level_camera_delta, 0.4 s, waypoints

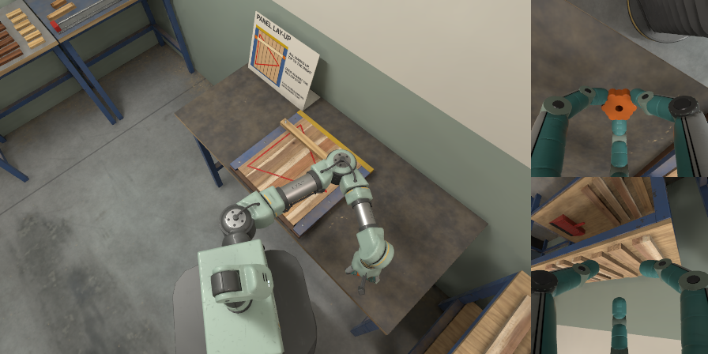R 396 1175 -200, 67 73 13, 20 -34 92, 52, tips 0 -34 146, 29 17 146, -30 17 146. L 236 1183 259, 1 100 0, -98 0 -17, 27, tips 0 21 146, 19 -11 146, -19 -11 146. Base. Camera 2163, -7 88 47, 100 8 0

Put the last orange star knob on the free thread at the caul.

R500500500500500500501t500499500i500500500m500500500 L500497500501500501485t500490496i489506495m511509494 B500500500
